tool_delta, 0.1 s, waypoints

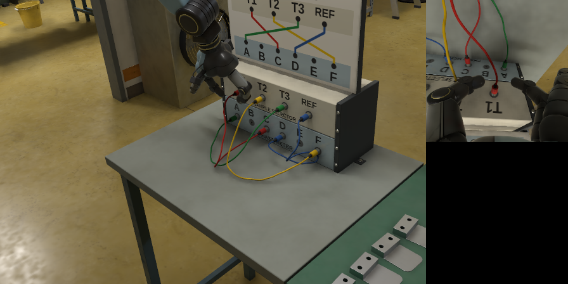R -9 597 1218, 23 94 24, -72 0 69, 53, tips 0 -37 166, 30 122 159, 0 39 169, -30 121 160. Camera 735, -5 52 85, 99 10 0

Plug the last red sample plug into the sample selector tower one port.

R509496467499501500508t500495501i500503497m500502500r500502498
